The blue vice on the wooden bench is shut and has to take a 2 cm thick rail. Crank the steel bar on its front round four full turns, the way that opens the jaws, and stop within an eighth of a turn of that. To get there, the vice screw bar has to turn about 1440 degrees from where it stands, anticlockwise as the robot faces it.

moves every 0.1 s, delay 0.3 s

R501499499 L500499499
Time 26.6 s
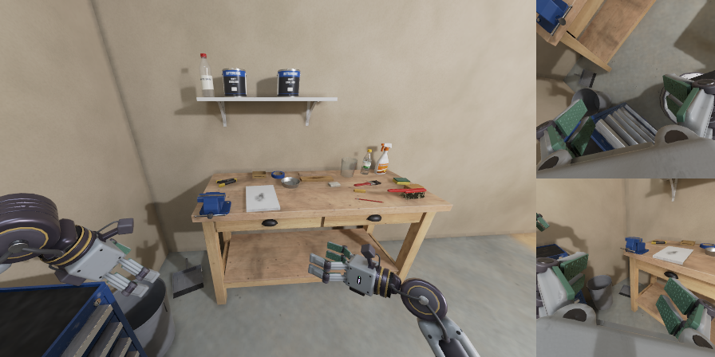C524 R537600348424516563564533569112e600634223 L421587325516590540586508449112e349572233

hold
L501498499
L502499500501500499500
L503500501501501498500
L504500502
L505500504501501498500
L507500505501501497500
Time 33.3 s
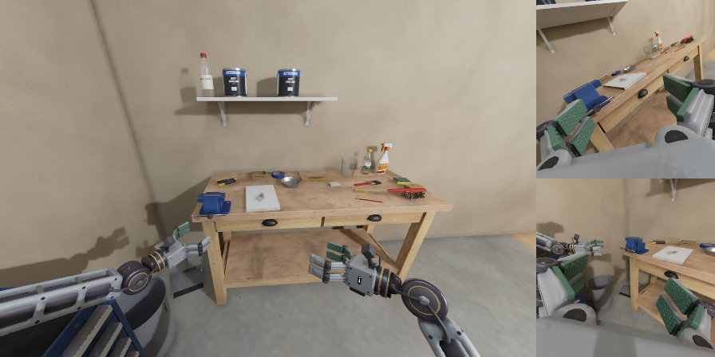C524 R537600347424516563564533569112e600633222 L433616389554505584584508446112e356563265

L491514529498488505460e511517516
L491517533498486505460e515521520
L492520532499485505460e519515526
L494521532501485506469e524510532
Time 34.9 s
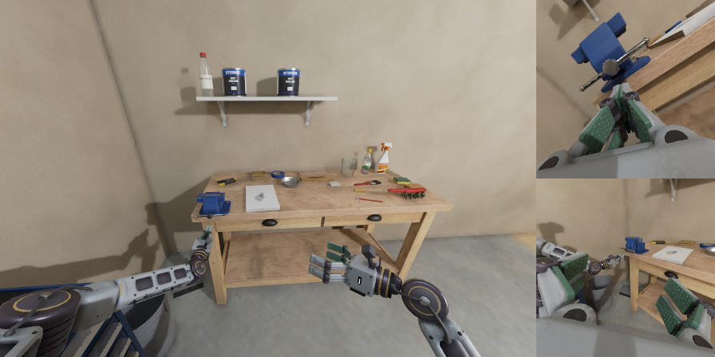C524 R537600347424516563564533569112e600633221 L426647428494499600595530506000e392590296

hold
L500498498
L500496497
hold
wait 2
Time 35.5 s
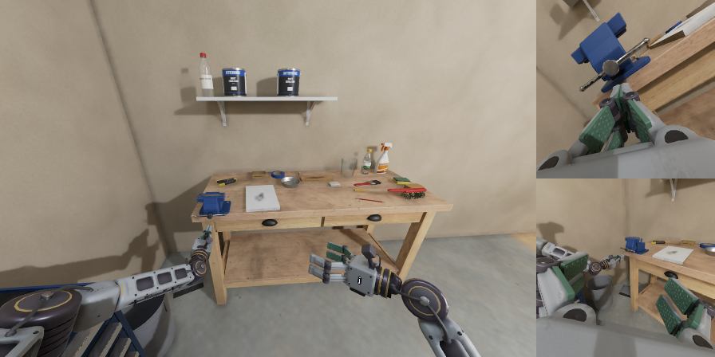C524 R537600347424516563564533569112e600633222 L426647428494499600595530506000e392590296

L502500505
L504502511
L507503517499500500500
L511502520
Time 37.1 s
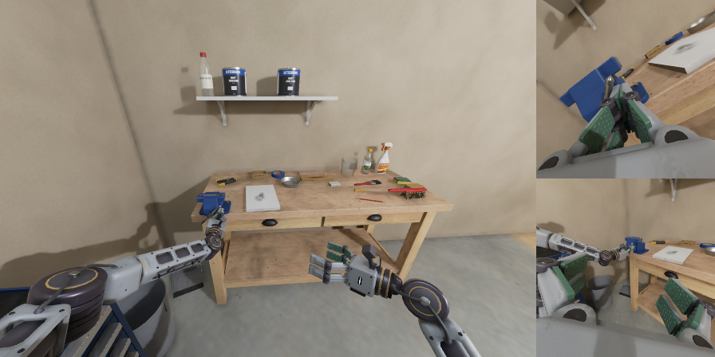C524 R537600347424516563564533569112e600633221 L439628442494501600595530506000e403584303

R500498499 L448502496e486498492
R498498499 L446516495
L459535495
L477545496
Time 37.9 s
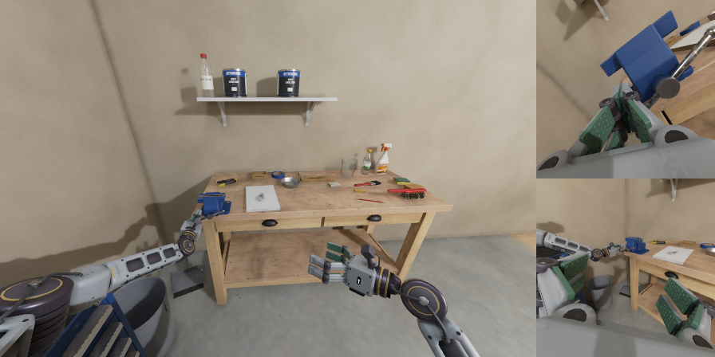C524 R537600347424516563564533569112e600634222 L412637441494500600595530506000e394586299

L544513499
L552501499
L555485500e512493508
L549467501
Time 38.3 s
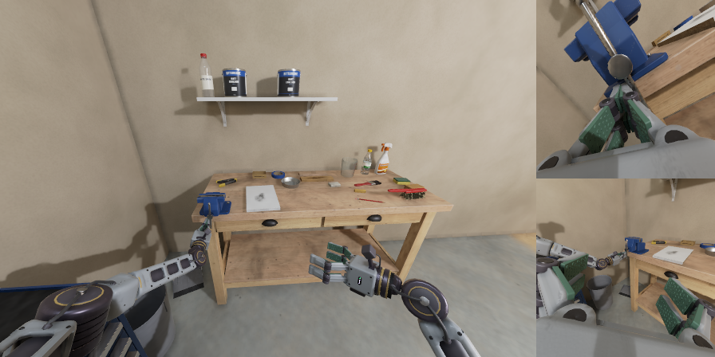C524 R537600347424516563564533569112e600633222 L424647442492499600595529508000e407594301

R504498498 L525454499
L507449497
L485453496
L471461496
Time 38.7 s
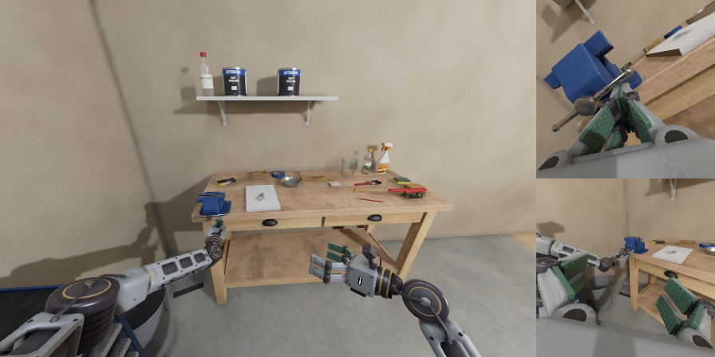C524 R538600347424516563564533569112e600633220 L440636441493501600595530506000e405588302

L461472496
L456484496e477489489
L449499495e483497491
L446513495e491506492
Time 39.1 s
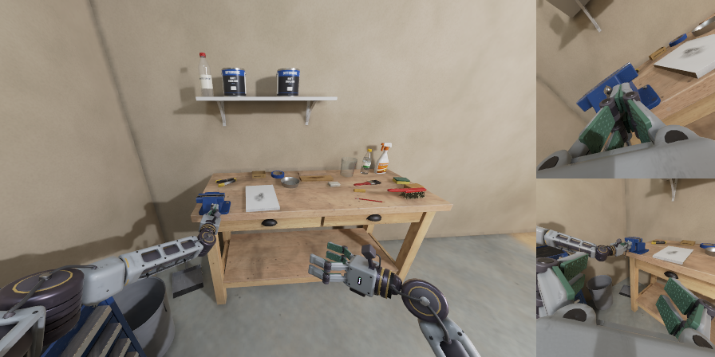C524 R537600347424516563564533569112e600633221 L432621440495501600595530504000e392580299

L459534495e503516496
L475544496
L495551497
L510549498
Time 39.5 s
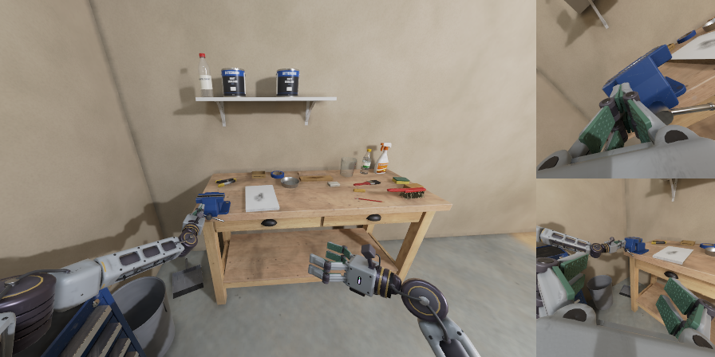C524 R537600347423516562564533570112e600634222 L414625440495499600595530505000e386581296

L516535498
R500498498 L513520497
R499498498 L507509497
hold
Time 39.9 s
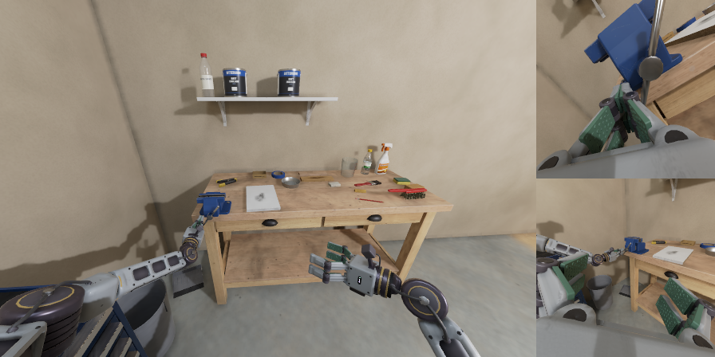C524 R538600347424516563564533569112e600633222 L415643439494500600595530506000e396590298

hold
hold
L506502499
R500499499 L514505499
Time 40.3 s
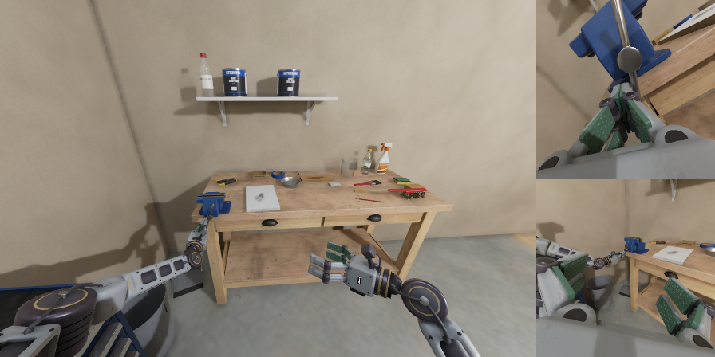C524 R537600347424516563564533569112e600633222 L417646439494500600595530506000e398592298

L530506500
R501499499 L543504500
L552493501
L555480501e512493509
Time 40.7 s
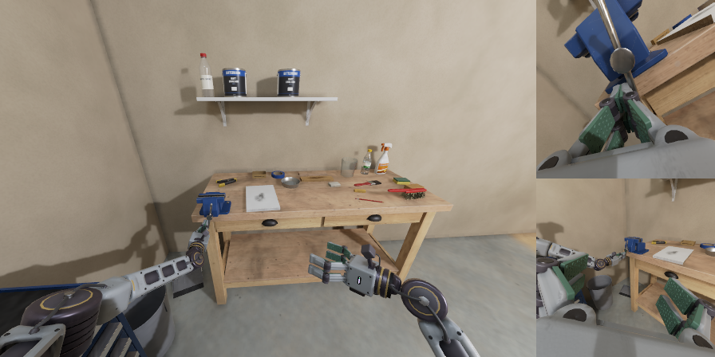C524 R537600347424516563564533569112e600633222 L421647440492500600595530508000e402594299

L545464501
L523454499
L501449498
L484452497
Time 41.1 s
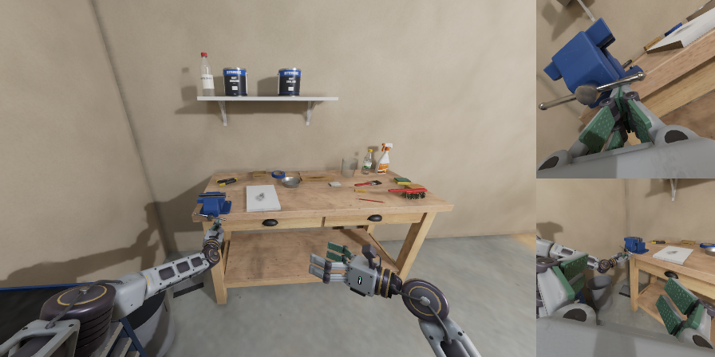C524 R538600347424516563564533569112e600633221 L439641439493501600595530506000e405591301

R498498498 L469462497
R499498499 L460472496
L456487495e478490490
R500499499 L448499495
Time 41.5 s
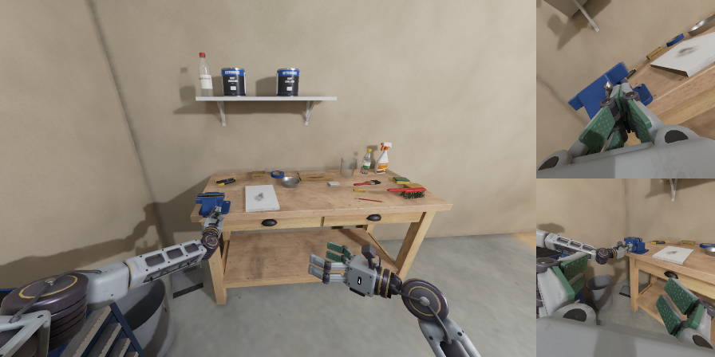C524 R537600347424516562564533570112e600633221 L436625439493501600595530506000e396585300

L447516495
L458534495
L477544496
L494550498
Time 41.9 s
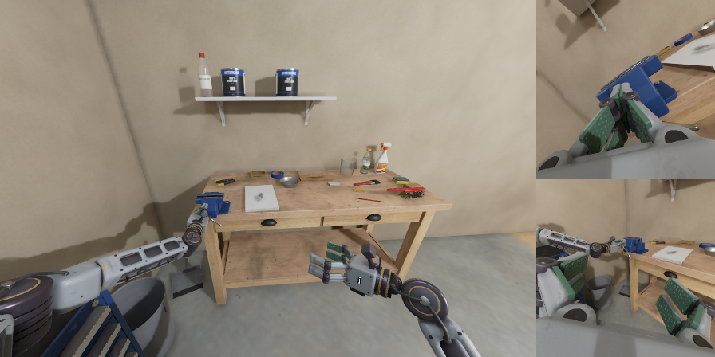C524 R537600347423516562564533570112e599633222 L417622438494500600595530505000e384581295

L514547499
R501499499 L528540499
L538527499
L543515499
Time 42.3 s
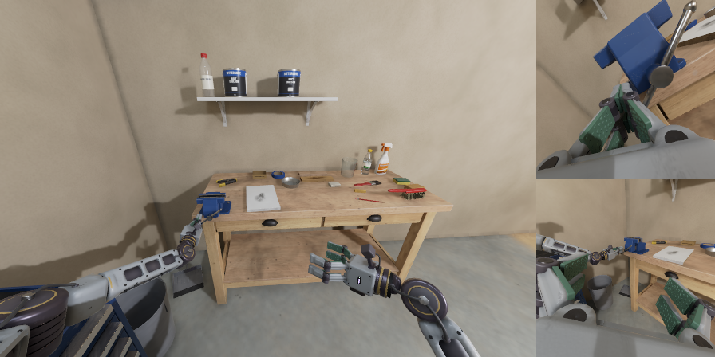C524 R537600347424516563564533569112e601633222 L413639438494499600595530506000e390588295

L550502499e523503509
R502499500 L556488500e515496509
L550469501e504489507
L529456499e492484505
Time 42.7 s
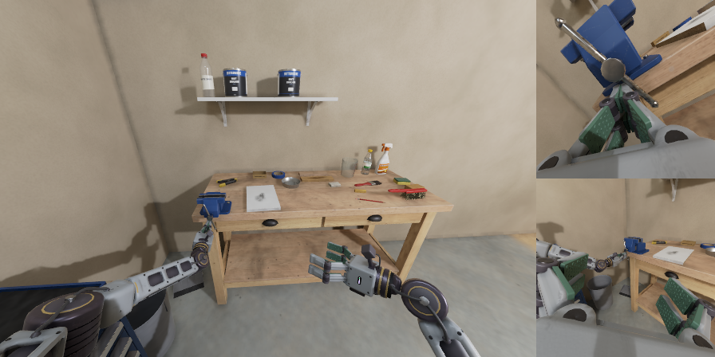C524 R538600347424516563564533569112e601633222 L428646439492500600595529508000e404595299

L509449498
L488452496
L471462496
L462470496
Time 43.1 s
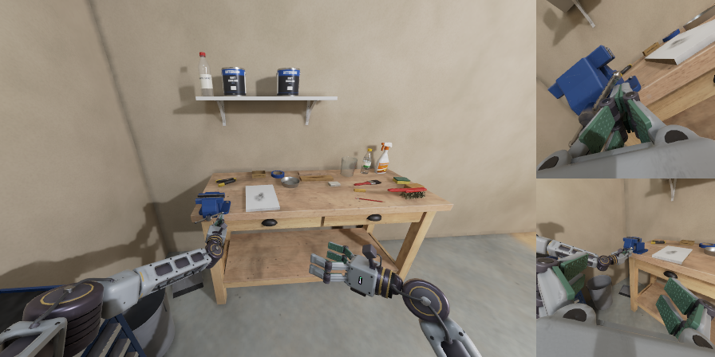C524 R538600347424516563564533569112e600633221 L441634438493501600595530506000e401591300

R501498499 L457484496
R501499498 L449497495
R498499498 L447513495
R496498499 L455531495
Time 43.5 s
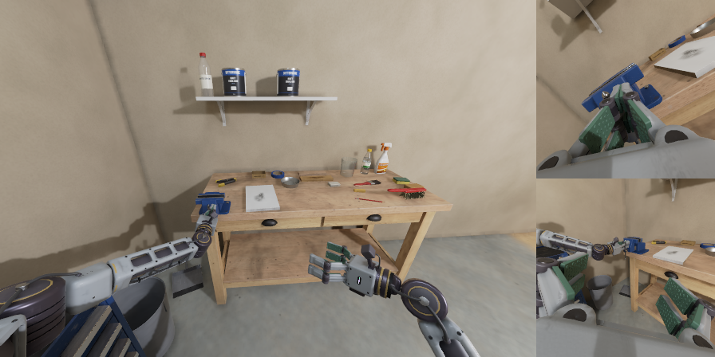C524 R537600347424516563564533569112e600633221 L429620437496501600595530504000e387582295

L473544496e511516501
R501499500 L490550497
L510550498
R501499499 L525543498
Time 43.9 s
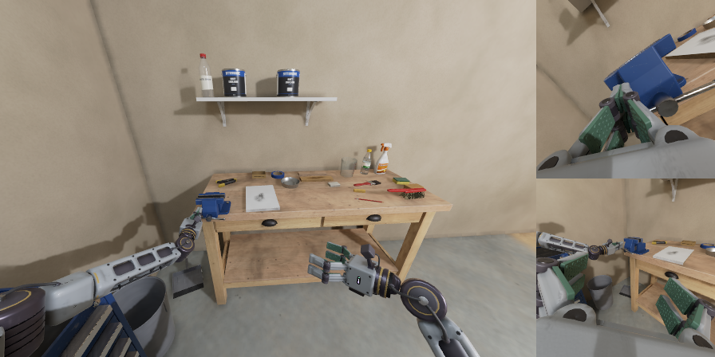C524 R537600347424516562564533570112e600633222 L413627437494499600595530506000e383584293

L537531498
L543519499
L548506499
R501499500 L555495500
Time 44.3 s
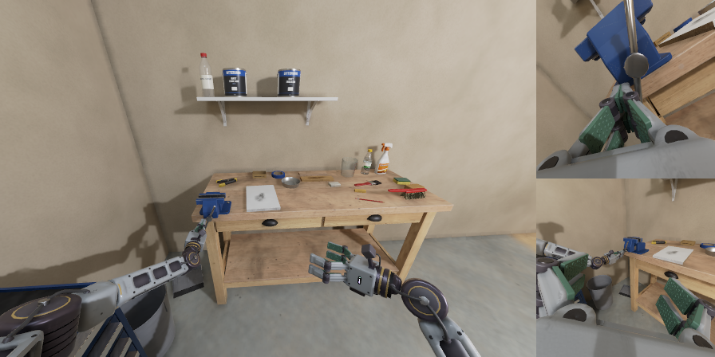C524 R537600347424516563564533569112e600633222 L419644437494499600595530506000e394593295

L550487500
L529484500
L509490498
L499496497
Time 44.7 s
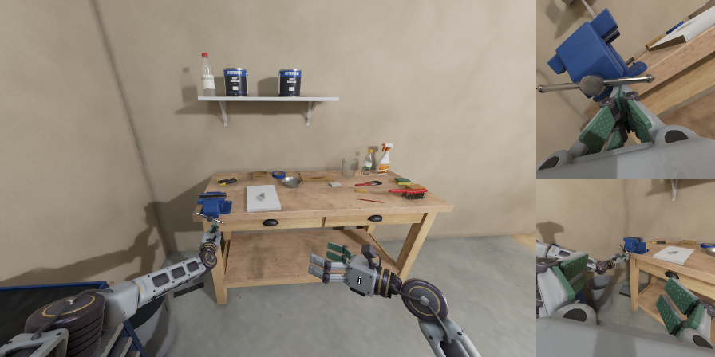C524 R538600347424516563564533569112e601633221 L438644437493500600595530506000e404596298

R497499499
R498499499 L496500498e502497502
hold
R501498499 L502498499
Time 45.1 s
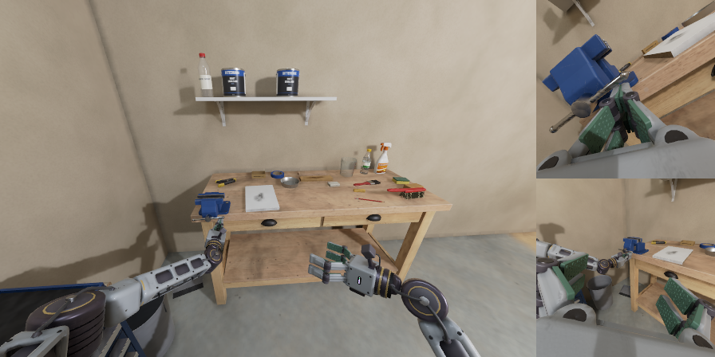C524 R537600347424516563564533570112e600633222 L439642437493500600595530506000e402595298

L502498498
L500499495
L498500490
L499501483
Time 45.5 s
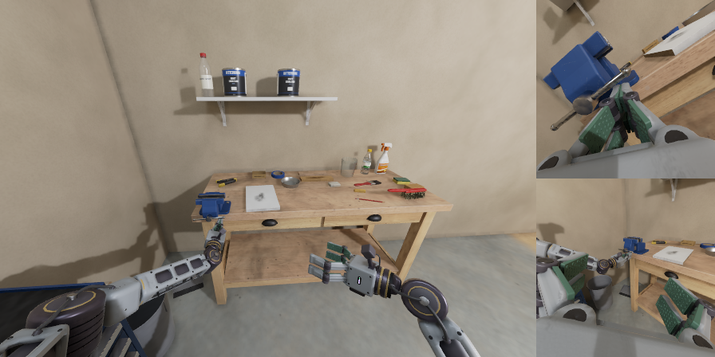C524 R537600347424516563564533569112e600633222 L439642437494500600595530506000e402594299

L499500476500500500540
L501500471500500500540
L502499470500500500540
L502498470500500500540
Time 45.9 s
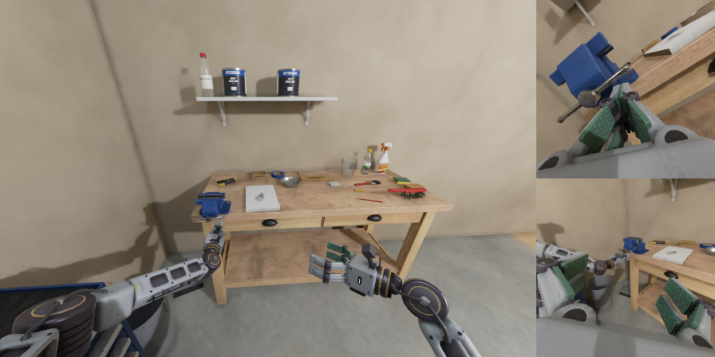C524 R537600347424516563564533569112e600633222 L439643431494500600595530506000e399595297

L501498472501500500540
L501499478501500500540
L501499484500500500540
R500499499 L501498489500500500523
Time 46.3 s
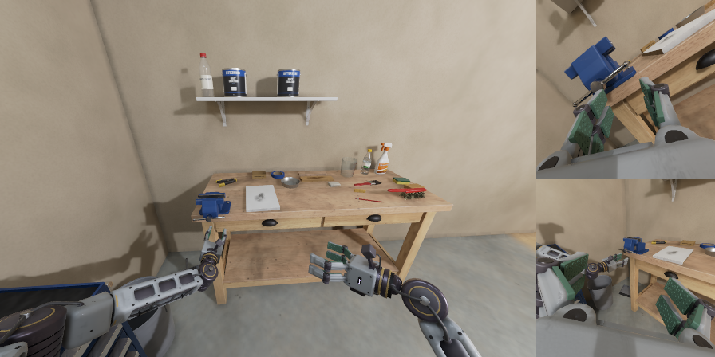C524 R537600347424516563564533569112e600633222 L439643419494501600595530506062e389595291

L501498492e498498500
hold
hold
hold
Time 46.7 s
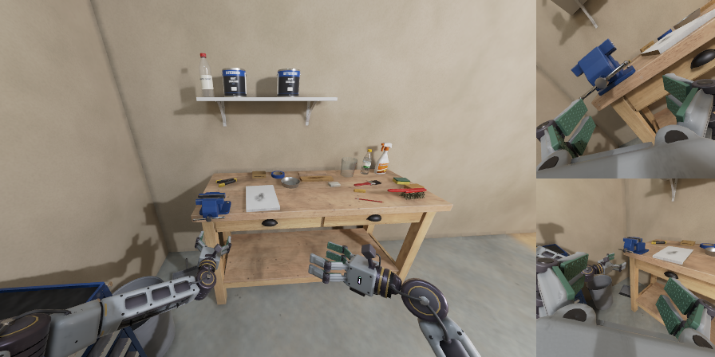C524 R537600347424516563564533569112e600633222 L440643412494501600595530506112e384595287

hold
hold
hold
hold
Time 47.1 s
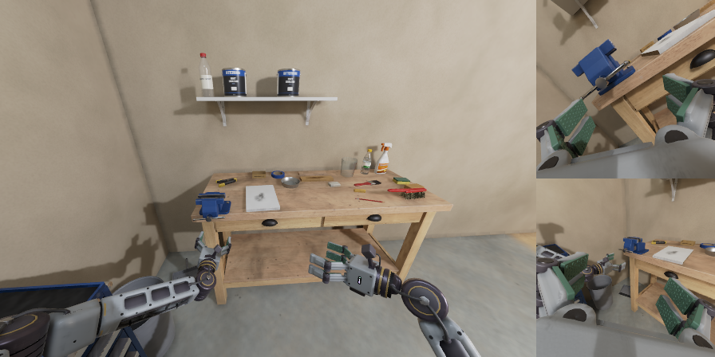C524 R537600347424516563564533569112e600633222 L440643412494501600595530506112e384594287

hold
hold
hold
hold
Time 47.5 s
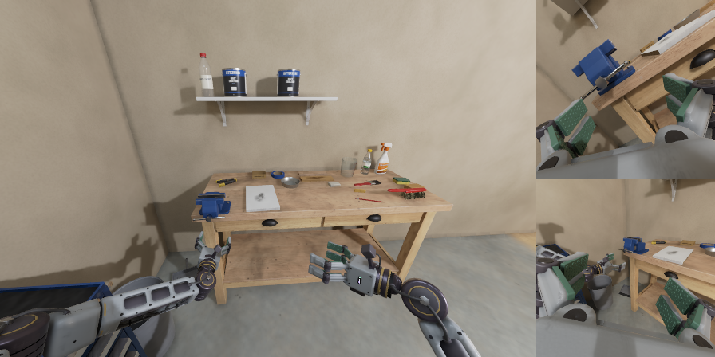C524 R537600347424516563564533569112e600633222 L440643412494501600595530506112e384594288

done
